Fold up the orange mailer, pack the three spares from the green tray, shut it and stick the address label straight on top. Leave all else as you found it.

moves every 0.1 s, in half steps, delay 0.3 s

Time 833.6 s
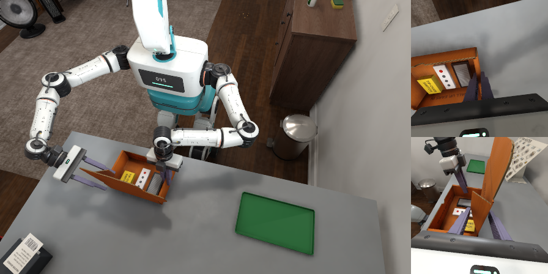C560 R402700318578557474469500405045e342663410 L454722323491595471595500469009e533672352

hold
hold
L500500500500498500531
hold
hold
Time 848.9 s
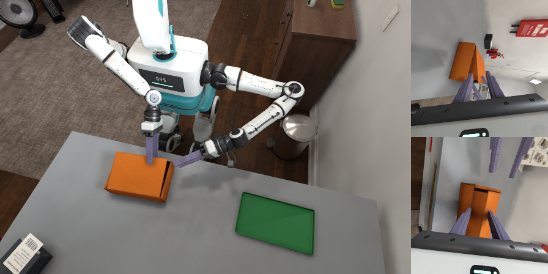C560 R439709343490569428491428432050e398611417 L467700335409531473477407471038e586674399

R499504494502500500500e500500502 L499506494502500502500e500496502
R499504494504500499500e499498504 Le510448522
R501486484496500499494
hold
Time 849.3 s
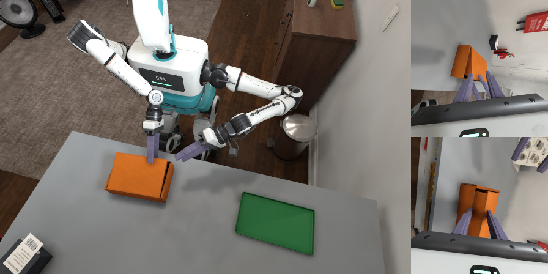C560 R439711344490567427491426433051e397613414 L470688336415545473461411476038e585678397

hold
hold
hold
R499504504502500500513
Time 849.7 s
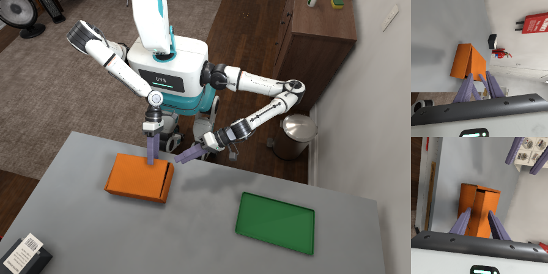C560 R439710342490567426491426434051e397613415 L469692335413542474465410474038e586672399

R497510507506500499520 L500502500
R498512509508500498500
R500514508506502499500
R500522508
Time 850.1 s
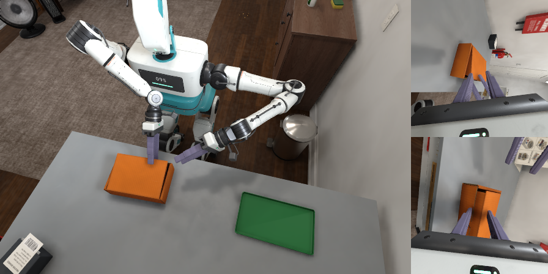C560 R439711343490568427491427433046e396613415 L469692335413542474465410473038e586672399

R501528506502500500500
R500524502
R500514500
R498510500
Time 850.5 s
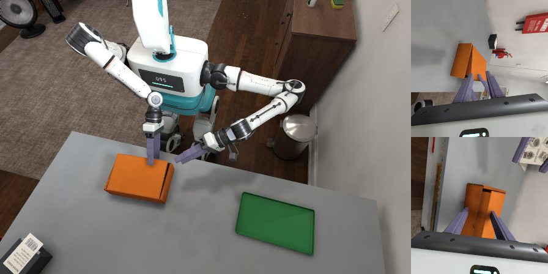C560 R439715344490570430490429430066e396614414 L469692335413542474465410473038e586672399

R498510502
hold
hold
hold
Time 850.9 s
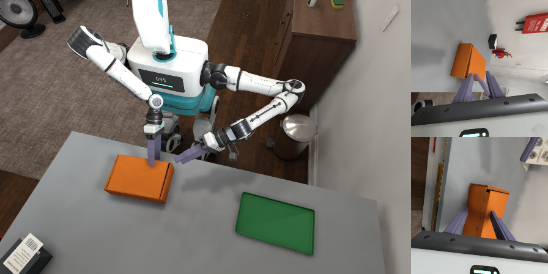C560 R438718345490571430490429430066e397616412 L469692335413542474465410473038e586672399

R502508500 L502486500498500492500e495546485
R502512500 L506472497497500486500
R502514500 L511466492497498484500
R500514500 L509466494497498482500
R500510500 L507466497497498482500
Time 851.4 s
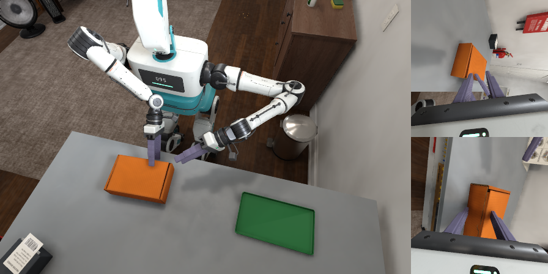C560 R438719345490571430490429430066e397616411 L469691335414544474463411474038e586675398

R500498502 L507468495497498484500
R496464513e488474531 L504480497498498490500
R490426522e470456557
R474410523e447454565 L500498502
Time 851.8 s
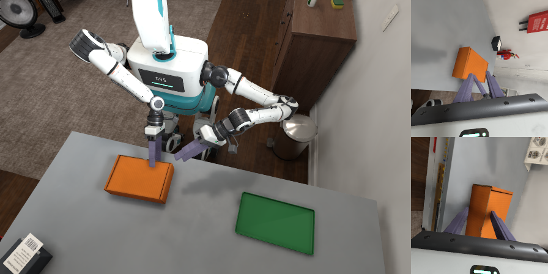C560 R439721345490571430490429430066e398617409 L471684334420553472452416476038e580685388

R458412516e433462566
R453416511e417482555
R455422511e412498541
R471452506e446502525
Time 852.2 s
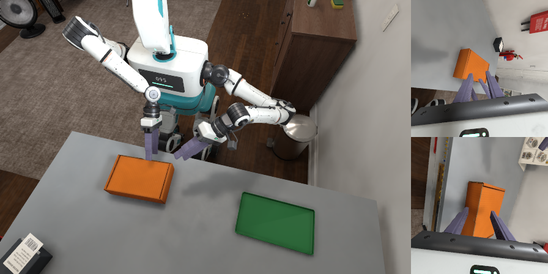C560 R436708349491571430490429430066e392610419 L472681334423557471449418476038e577686384

R490484500
hold
hold
hold
